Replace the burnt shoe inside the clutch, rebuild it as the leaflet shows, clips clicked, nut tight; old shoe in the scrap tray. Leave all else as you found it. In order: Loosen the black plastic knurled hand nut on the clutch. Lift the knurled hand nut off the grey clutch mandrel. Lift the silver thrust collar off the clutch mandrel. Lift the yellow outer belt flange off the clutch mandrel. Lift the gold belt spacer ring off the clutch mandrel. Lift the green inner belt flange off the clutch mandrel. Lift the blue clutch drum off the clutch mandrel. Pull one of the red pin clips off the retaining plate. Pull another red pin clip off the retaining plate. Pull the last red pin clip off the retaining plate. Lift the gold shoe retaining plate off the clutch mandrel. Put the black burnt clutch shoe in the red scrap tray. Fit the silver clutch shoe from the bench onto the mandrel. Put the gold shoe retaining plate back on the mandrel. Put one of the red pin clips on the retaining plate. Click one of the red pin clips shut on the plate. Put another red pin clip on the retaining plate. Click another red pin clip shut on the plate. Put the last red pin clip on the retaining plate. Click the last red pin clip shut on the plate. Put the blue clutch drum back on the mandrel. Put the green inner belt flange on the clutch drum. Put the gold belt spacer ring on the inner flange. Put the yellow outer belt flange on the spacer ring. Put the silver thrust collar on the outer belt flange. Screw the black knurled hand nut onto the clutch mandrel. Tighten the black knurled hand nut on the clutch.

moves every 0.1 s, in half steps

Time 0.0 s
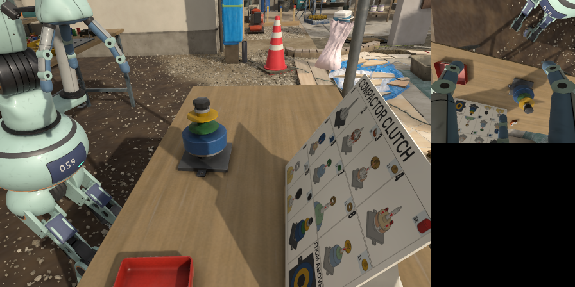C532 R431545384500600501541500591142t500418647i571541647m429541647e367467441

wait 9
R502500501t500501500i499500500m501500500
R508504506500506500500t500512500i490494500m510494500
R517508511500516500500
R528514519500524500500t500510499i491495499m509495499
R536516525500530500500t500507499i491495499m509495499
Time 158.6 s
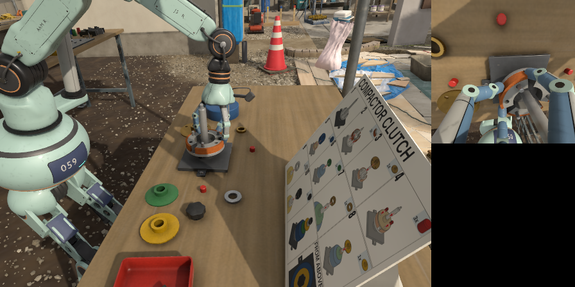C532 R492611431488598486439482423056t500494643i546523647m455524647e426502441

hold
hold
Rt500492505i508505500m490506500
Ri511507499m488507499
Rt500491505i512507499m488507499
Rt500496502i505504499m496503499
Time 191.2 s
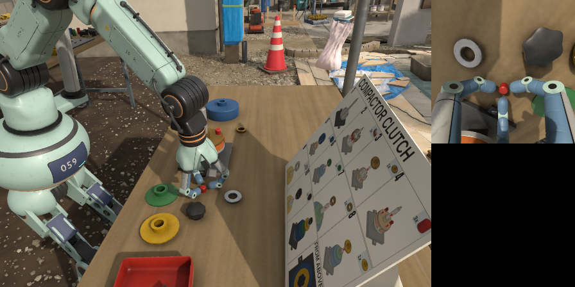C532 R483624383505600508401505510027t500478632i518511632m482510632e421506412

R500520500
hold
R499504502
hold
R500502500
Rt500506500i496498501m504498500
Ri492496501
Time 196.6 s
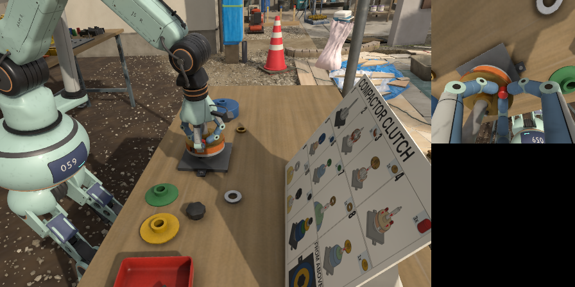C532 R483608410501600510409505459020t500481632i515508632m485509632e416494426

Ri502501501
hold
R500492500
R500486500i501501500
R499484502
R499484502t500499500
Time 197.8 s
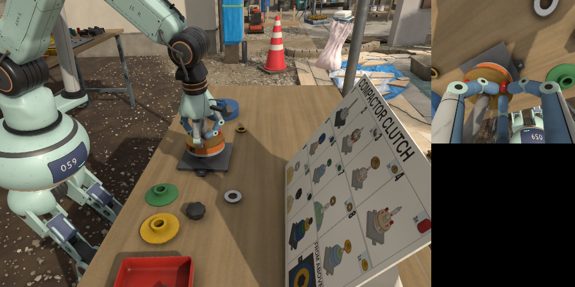C532 R483604410501600510409505459016t500485632i514508632m486508632e414492426

Rt500504500i496498500m504498500
Rt500500499i498499499m502499499
Rt500503498i494497496m505497496
Rt500501500i498499499m502499499
Rt500504498i495497497m505497497
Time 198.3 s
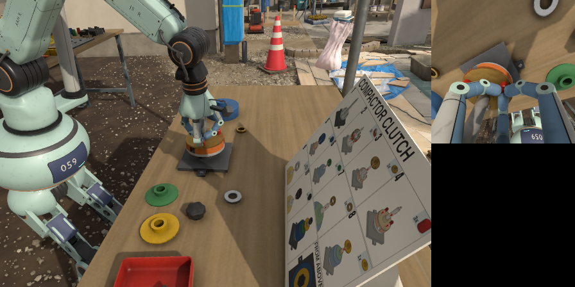C532 R483604410501600510409505459006t500488631i509506630m491505630e414492426

Rt500506497i493496495m508496495
Rt500500501i500500501m500500501
R500502500t500498503i503502503m497503503
R500508500i503502503
R500514500
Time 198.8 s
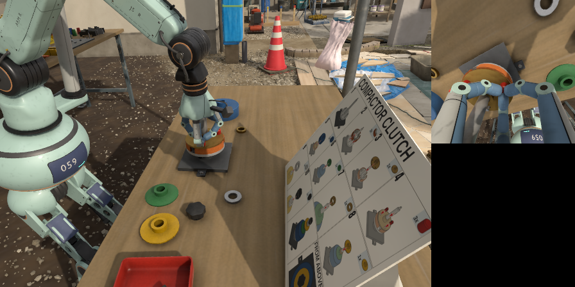C532 R483605410501600509409505459005t500489631i509505631m491506631e414493426

R500518500t500499501
R500524500t500498502i502501503m498500502
R499528502m497501503
R499528502i503501503
Rt500500501i499500501m501499501
R501526503t500503499i495497498m505497498
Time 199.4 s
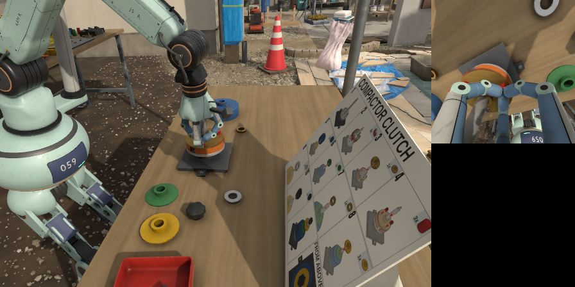C532 R483606410502600509409506459004t500490629i509505629m491505629e415493426

R502520501t500506498i492495496m508495496
R502514501m508495496
R501508503
R499506502i494497498m505497497
Rt500502500i496497499m504498498
Rt500501501i498498500m502499500
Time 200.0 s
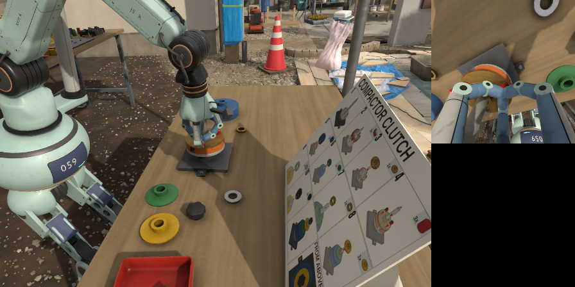C532 R483606409502600509409505459000t500492629i507504628m494503629e415493426

Rt500499502i499499502m501500501
Ri500500502m500501502
Rt500498502i501501502m499501502
Rt500494502i505503502m495503502
Rt500489503i509505504m491506503
R501508503t500489503i510506504m490506503
Rt500489504i510506505m489506504
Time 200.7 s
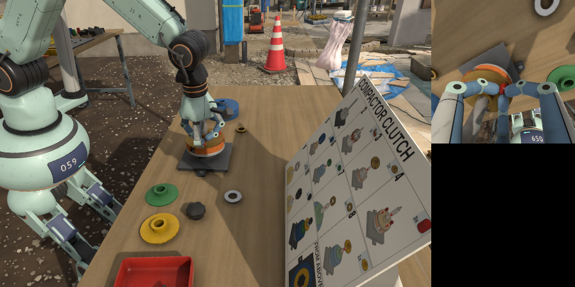C532 R483606410501600509409505459014t500482632i511507629m488507629e415493426

Rt500495502i511506505m490505504
Rt500499501i511506506
Rt500501500i512506507m499501501
R500506500i504502503m502499500
R500510500i498499499
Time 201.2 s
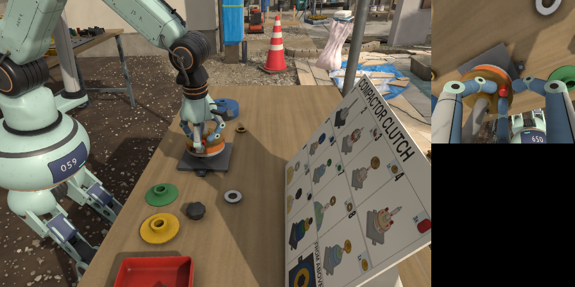C532 R483607410501600510409505459028t500480633i522512635m482510633e415494426

R500510500i496498498
hold
Ri498499499
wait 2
Rt500505500i496497500m505498500
hold
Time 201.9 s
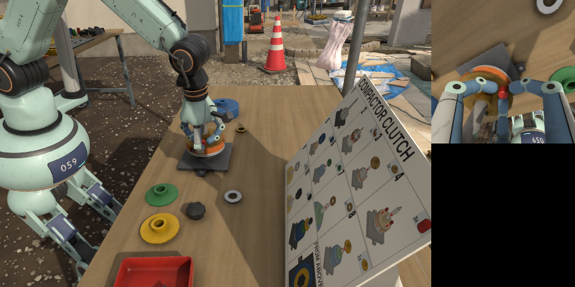C532 R483608410501599510409505459020t500483633i516509633m485509633e416494426

Rt500505500i496498500m505497500
Rt500504500i495498500m504497500
Rt500501499i497499498m503498498
Rt500503496i493496494m507496494
Rt500507494i489494491m511494491
Ri488494491
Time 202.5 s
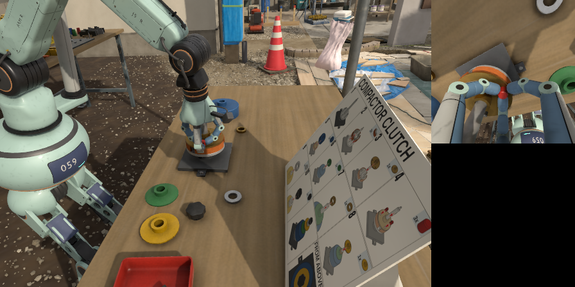C532 R483608410501600510409505459013t500486631i514508633m488507632e416494426

Rt500506496
R499494502
R499492502
Ri488494491
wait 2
Rt500505497i490495493m508496495
Rt500502499i496498498m503499498
Rt500499500i501500500m499500500
Rt500497500i503502500m497501500
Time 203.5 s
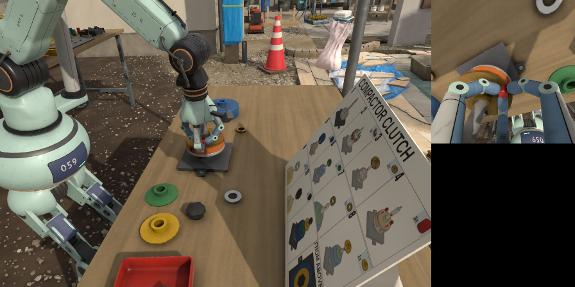C532 R483608410501600510409505459014t500486632i514508633m488507632e415494426

Rt500495499i505503499m496502499
Rt500494500i504503500m495504500
hold
hold
hold
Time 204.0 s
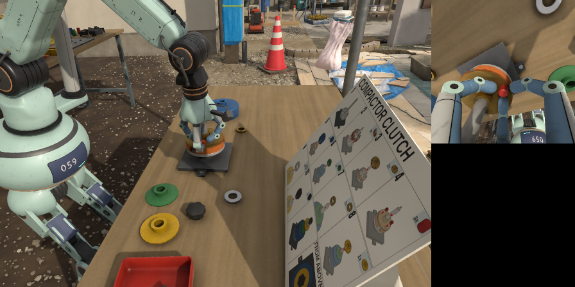C532 R483607410501600510409505459026t500479632i519511633m482511632e415494426

R500488500
R500474500
R500454500
R500438500
R500426500
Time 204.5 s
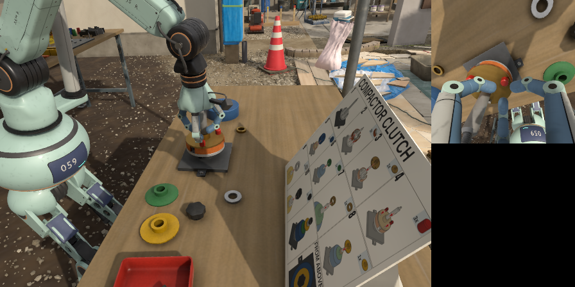C532 R483598410501600509409505459027t500479632i519511633m482511633e412490427

R500418500
R499414504
R502416511499498502500
R508442544496490502500
R517470579495482504500
